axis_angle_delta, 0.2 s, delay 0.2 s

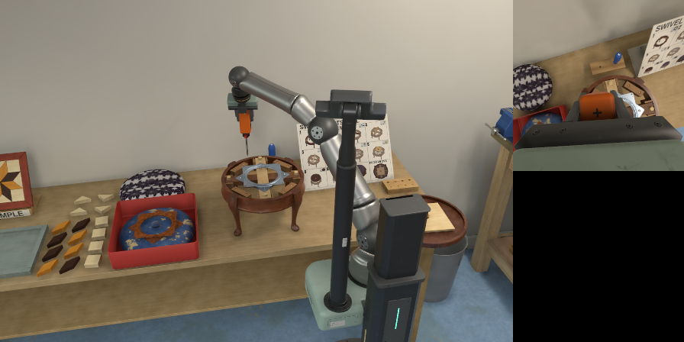R 589 337 405, 40 -9 -91, -23 -97 0, 42. Base. Camera -1092 526 1224, 84 -11 -53, -16 -99 -5

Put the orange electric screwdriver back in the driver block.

position: 8.0 -3.6 -3.2; rotation: -0.03 -0.07 1.00 3.8; gripper: 3.2
base: 0.0 0.0 0.0
